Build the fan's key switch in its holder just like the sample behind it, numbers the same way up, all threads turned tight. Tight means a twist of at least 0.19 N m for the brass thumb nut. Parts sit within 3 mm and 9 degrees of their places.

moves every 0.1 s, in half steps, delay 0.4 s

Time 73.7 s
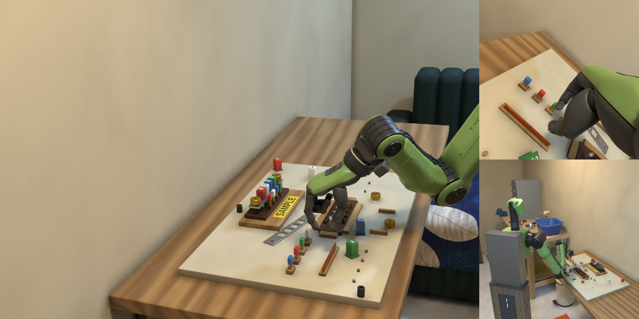C520 R537644540495600503401495514011t515529624i515565625m506544574r490540566e610639579

B500500546
B500500534
B500500520
R502504501
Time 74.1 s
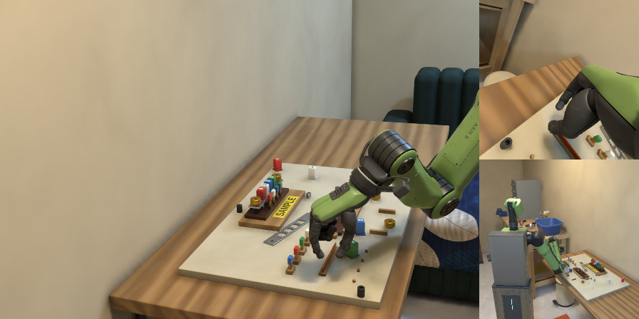C520 R536644511494600502400495493011t515529624i515565625m506544574r490540566e600639564

R502504501500502500500
hold
R501502498
hold
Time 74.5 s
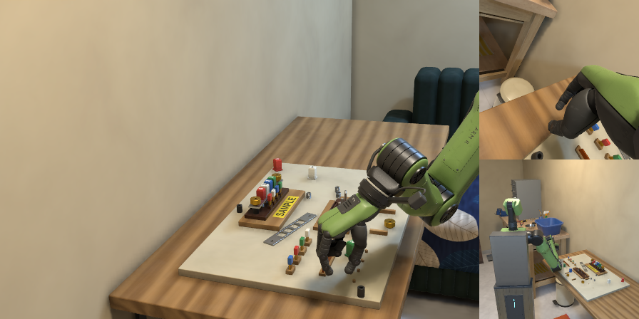C520 R538644498494600502401495484011t515529624i515565625m506544574r490540566e596639555

hold
R525512509497500501500t500497500i500503501
R547520519
R554522524496500500500i500502500
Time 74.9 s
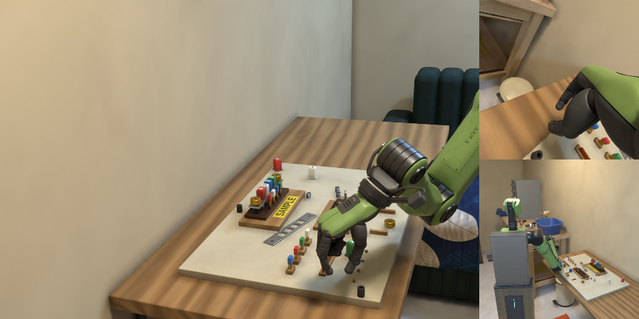C520 R538644499494600502401495485011t515529624i515565625m506544574r490540566e596639556

R548520521
R530514509498500499500
hold
R502504497
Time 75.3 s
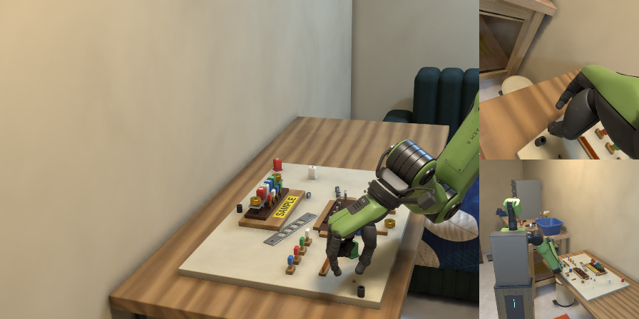C520 R544646502494600500401494485014t515526624i515567626m506544574r490540566e600640560

hold
R501506498
R501526498501502494500
R501548498504502490500
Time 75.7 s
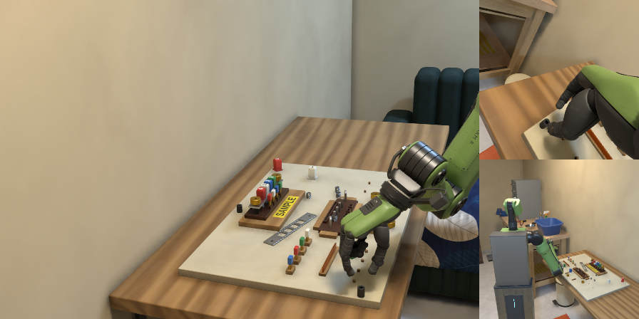C520 R549648504495600499401494486015t515526624i516567625m506544574r490540566e605641566

R501550498503500492500
R503540499500500496500
R503522499
hold
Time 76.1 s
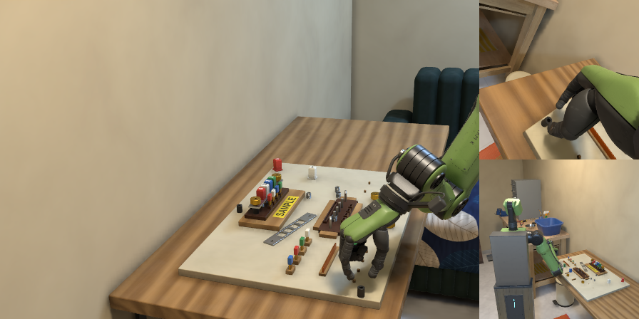C520 R549651504497600500401497486015t515526624i516567625m506544574r490540566e605641566

hold
Rt500505500i500497500
Rt500506500i500496500
R502504497
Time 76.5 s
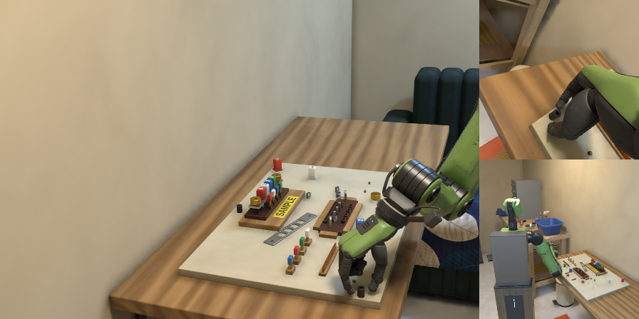C520 R550658505500600500401500486015t515526624i516567625m506544574r490540566e608642566

Rt500505500i500496500
Rt500504500i500496500
Rt500504500i500496500
R501502498t500504500i500496500
Rt500503500
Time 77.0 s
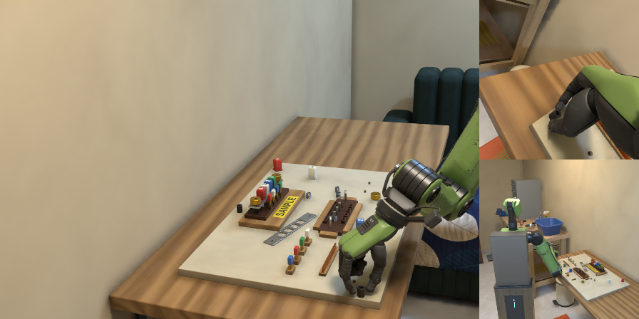C520 R550658505500600500401500486008t515531624i516564625m506544574r490540566e608642566

Rt500504499i500496499m500500499r500500499
Rt500504498m500500497r500500497
Rt500506498i501494498
Rm500500497r500500497
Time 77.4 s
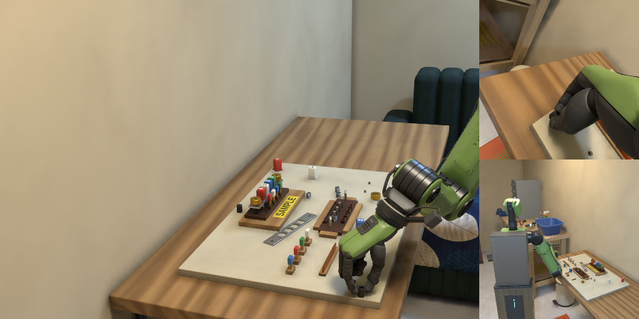C520 R550658505500600500401500486002t515535625i515560626m506544574r490540566e608642566

R501502498t501506499i501495499m500500497r500501498
R501494498r500501498
R502484497499502502500
R502470497499500506500
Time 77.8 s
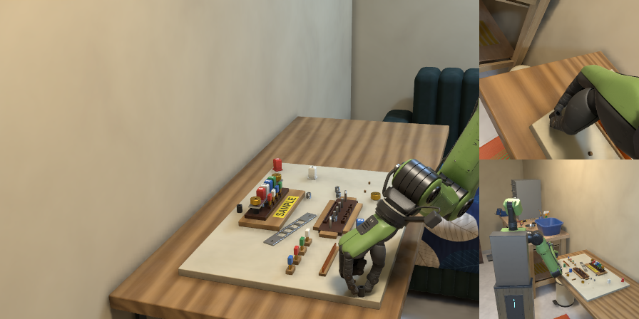C520 R550658505500600500401500486001t515535624i516559625m507544572r490540563e608642566

R503460499499498509500
R503452499499498509500
R504454498497500508500
R502472497
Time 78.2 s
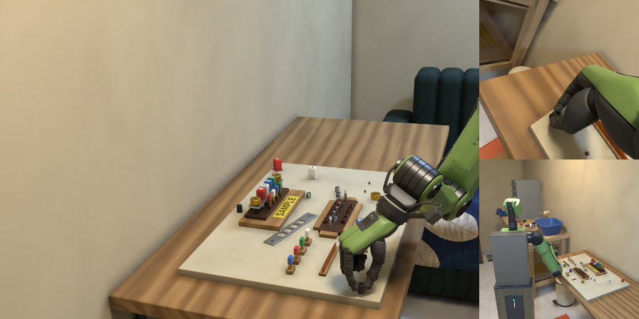C520 R550655504499600500401499487001t515536625i516560626m507544569r490541561e608642566

hold
R501502498
hold
B500500499
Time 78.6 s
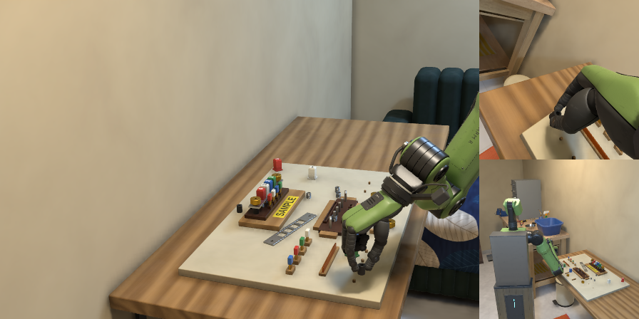C520 R550645505493600498401493486001t515536625i516560626m507544569r490541561e604640566

B500500492
B500500479
B500500463
B500500449
R502502501 B500500438
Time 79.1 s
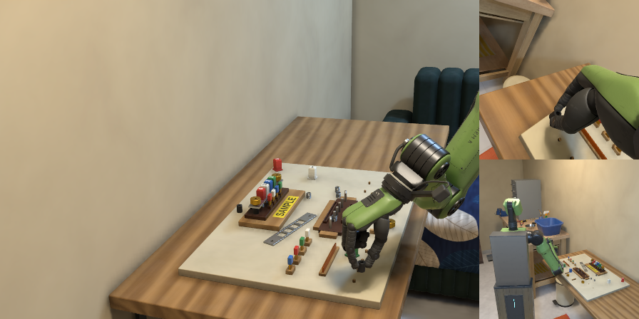C520 R550644505493600498401493486001t515536625i516560626m507544569r490541561e603640566

B500500431
R502504501500500500500 B500500428
B500500428
B500500431
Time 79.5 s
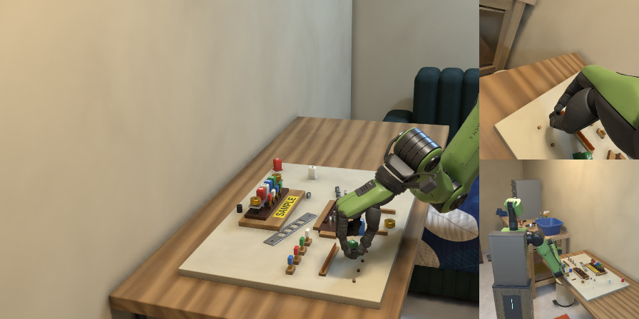C520 R548645520493600499400493498001t515536625i516560626m507544569r490541561e607640573

B500500438
B500500449
R499502496 B500500462
B500500476
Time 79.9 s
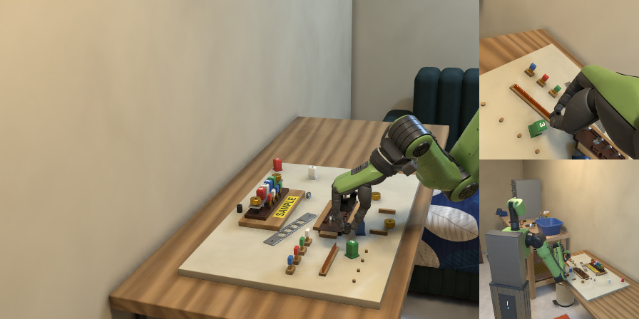C520 R550645548493600501402493520001t515536625i516560626m507544569r490541561e619640587

B500500490
R498502496
hold
hold
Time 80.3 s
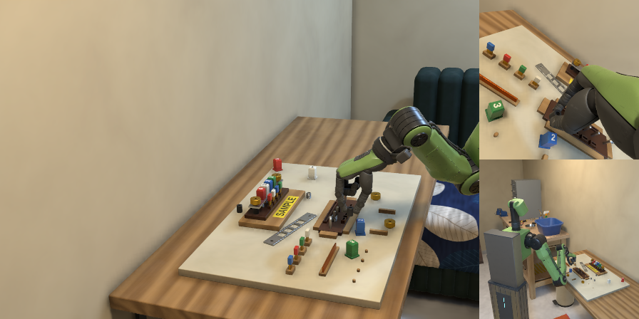C520 R555645566493600502406493533001t515536625i516560626m507544569r490541561e630640595

R502504498t502505498m500500499
hold
hold
hold
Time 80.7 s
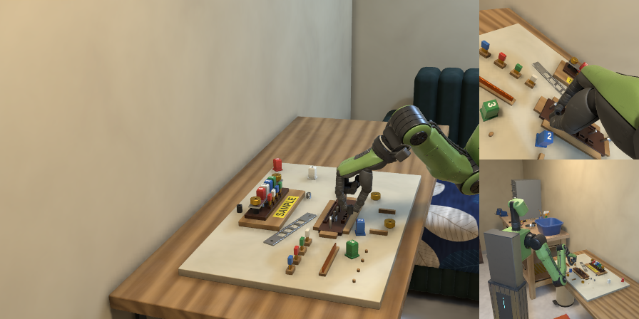C520 R555644567493600502406493534001t515536625i516560626m507544569r490541561e631640595

R496502500500502500500
R480498507498510498500
R461494515496520496500
R450498521496524496500
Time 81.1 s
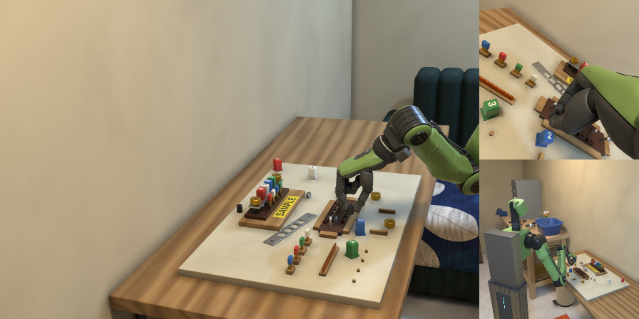C520 R555644567493600502406493534001t516536624i516560626m507544568r490541561e631640595

R454506521496524494500
R471516514496516496500
R488522505498506498500
R498516500
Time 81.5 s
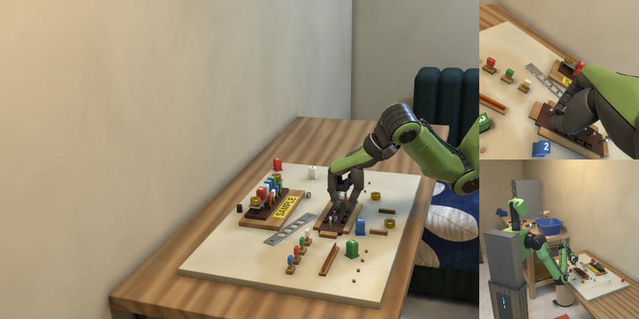C520 R550643569495600501410496543001t516536624i516560626m507544568r490541561e626639594

hold
R500504498500500500500
hold
hold
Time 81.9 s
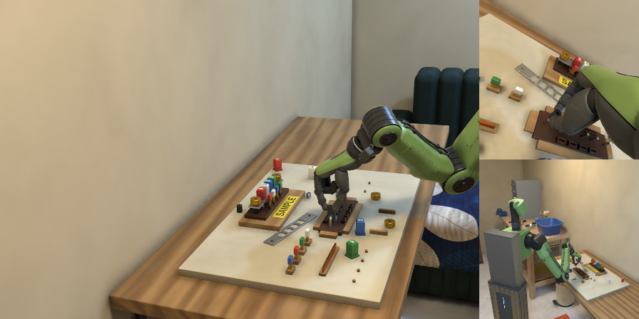C520 R544647572499600499414500552001t516536624i516560626m507544568r490541561e620638593

R500504498500498500500t500505499i501494498
R500506498502498500500
R500508498
R500508498500498500500
R500508498
